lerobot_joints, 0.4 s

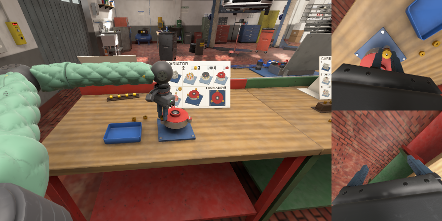R joints 114 78 -100 107 -81 102 -151, 660 -560 223, 0 0 -100, 0 100 0, 110. L joints 103 69 -98 125 -85 90 -141, 616 347 112, 0 0 -100, 28 96 0, 23. Torso joints 623. Head 31 32. Camera 137 45 503, 72 43 -54, 51 -86 0
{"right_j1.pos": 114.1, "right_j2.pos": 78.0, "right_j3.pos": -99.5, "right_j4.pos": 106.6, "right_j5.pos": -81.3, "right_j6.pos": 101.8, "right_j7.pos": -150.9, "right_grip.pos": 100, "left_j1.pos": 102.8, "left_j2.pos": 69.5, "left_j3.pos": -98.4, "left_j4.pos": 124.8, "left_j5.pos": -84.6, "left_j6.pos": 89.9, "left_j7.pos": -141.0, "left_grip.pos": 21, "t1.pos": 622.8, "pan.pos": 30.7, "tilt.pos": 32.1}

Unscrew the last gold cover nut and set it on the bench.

{"right_j1.pos": 114.1, "right_j2.pos": 78.0, "right_j3.pos": -99.5, "right_j4.pos": 106.6, "right_j5.pos": -81.2, "right_j6.pos": 101.8, "right_j7.pos": -150.9, "right_grip.pos": 100, "left_j1.pos": 104.2, "left_j2.pos": 69.3, "left_j3.pos": -99.9, "left_j4.pos": 124.8, "left_j5.pos": -84.5, "left_j6.pos": 89.6, "left_j7.pos": -90.8, "left_grip.pos": 0, "t1.pos": 622.0, "pan.pos": 30.6, "tilt.pos": 32.1}
